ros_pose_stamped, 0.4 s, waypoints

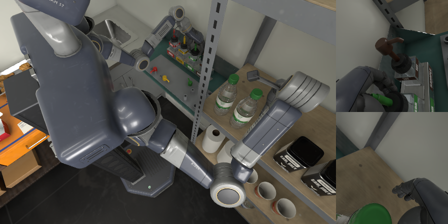R 493 -356 1230, 0 0 -100, 94 34 0, 96, tips 15 -12 123, 21 106 124, 4 106 125, -13 107 122, -28 104 102. L 606 160 1040, 0 1 -100, -64 76 1, 45, tips 15 -17 124, 24 -76 126, 7 -77 126, -10 -43 56, -22 -41 51. Base. Camera 59 -432 1744, 23 43 -87, 82 -57 -7
right_pose: {position: {x: 0.4930, y: -0.3561, z: 1.2301}, orientation: {x: -0.576, y: -0.818, z: 0.002, w: 0.002}}
right_gripper: {position: 0.0960}
right_thumb: {thumb_x: 0.0149, thumb_y: -0.0120, thumb_z: 0.1231}
right_index: {index_x: 0.0211, index_y: 0.1056, index_z: 0.1242}
right_middle: {middle_x: 0.0039, middle_y: 0.1063, middle_z: 0.1253}
right_ring: {ring_x: -0.0125, ring_y: 0.1067, ring_z: 0.1216}
right_little: {little_x: -0.0281, little_y: 0.1044, little_z: 0.1022}
left_pose: {position: {x: 0.6058, y: 0.1596, z: 1.0399}, orientation: {x: 0.343, y: -0.939, z: -0.004, w: 0.001}}
left_gripper: {position: 0.0448}
left_thumb: {thumb_x: 0.0150, thumb_y: -0.0167, thumb_z: 0.1244}
left_index: {index_x: 0.0240, index_y: -0.0761, index_z: 0.1256}
left_middle: {middle_x: 0.0066, middle_y: -0.0767, middle_z: 0.1255}
left_ring: {ring_x: -0.0100, ring_y: -0.0431, ring_z: 0.0559}
left_little: {little_x: -0.0217, little_y: -0.0414, little_z: 0.0512}
base: {forward: 0.0000, left: 0.0000, turn_left: 0.000}

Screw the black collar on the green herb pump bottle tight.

right_pose: {position: {x: 0.4937, y: -0.3562, z: 1.2298}, orientation: {x: -0.580, y: -0.815, z: 0.001, w: 0.001}}
left_pose: {position: {x: 0.6072, y: 0.1586, z: 1.0393}, orientation: {x: 0.694, y: -0.720, z: -0.004, w: 0.002}}
left_gripper: {position: 0.0468}
left_thumb: {thumb_x: 0.0149, thumb_y: -0.0159, thumb_z: 0.1245}
left_index: {index_x: 0.0241, index_y: -0.0778, index_z: 0.1256}
left_middle: {middle_x: 0.0066, middle_y: -0.0780, middle_z: 0.1254}
left_ring: {ring_x: -0.0100, ring_y: -0.0421, ring_z: 0.0579}
left_little: {little_x: -0.0217, little_y: -0.0404, little_z: 0.0552}
